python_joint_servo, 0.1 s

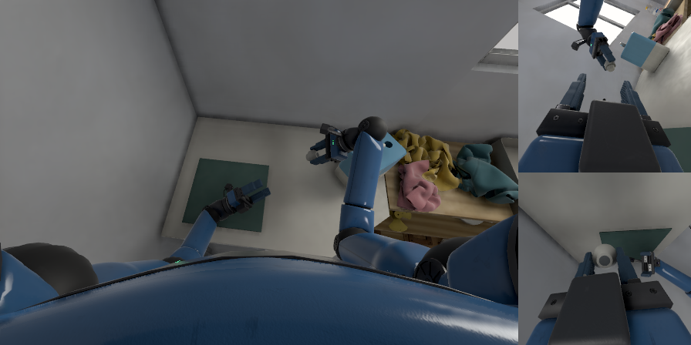R joints 15 11 101 33 -107 90, 514 -209 204, 16 50 -85, -99 9 -13, 42. L joints -9 0 51 125 -82 143, 412 -20 152, 33 -87 36, -4 -39 -92, 66. Torso joints 779. Camera 94 -2 904, 45 -1 -89, -2 -100 0
right.servo_j([0.257, 0.183, 1.762, 0.578, -1.862, 1.567])
right.gripper.move(0.042)
left.servo_j([-0.156, 0.003, 0.890, 2.180, -1.439, 2.503])
left.gripper.move(0.066)
torso.move(0.779)

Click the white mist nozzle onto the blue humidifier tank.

right.servo_j([0.269, 0.297, 1.690, 0.428, -1.891, 1.484])
right.gripper.move(0.034)
left.servo_j([-0.157, 0.004, 0.889, 2.181, -1.438, 2.502])
